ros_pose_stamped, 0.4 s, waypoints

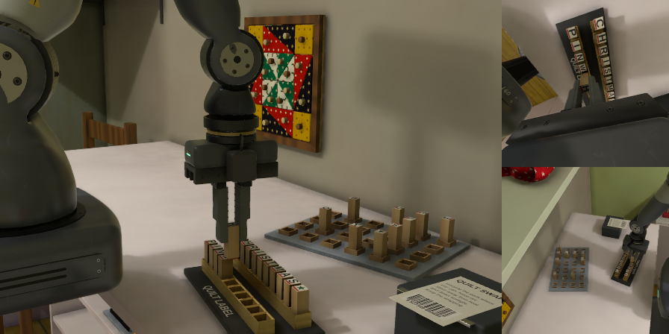R 309 -86 101, 1 1 -100, 99 -17 0, 15. Base. Camera -77 -730 351, 53 82 -21, 84 -54 1
pose: {position: {x: 0.3094, y: -0.0861, z: 0.1006}, orientation: {x: -0.764, y: -0.645, z: -0.004, w: 0.001}}
gripper: {position: 0.0149}
base: {forward: 0.0000, left: 0.0000, turn_left: 0.000}

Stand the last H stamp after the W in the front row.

pose: {position: {x: 0.3059, y: -0.0880, z: 0.1008}, orientation: {x: -0.765, y: -0.644, z: -0.002, w: 0.000}}
gripper: {position: 0.0000}
base: {forward: -0.0002, left: 0.0002, turn_left: 0.000}
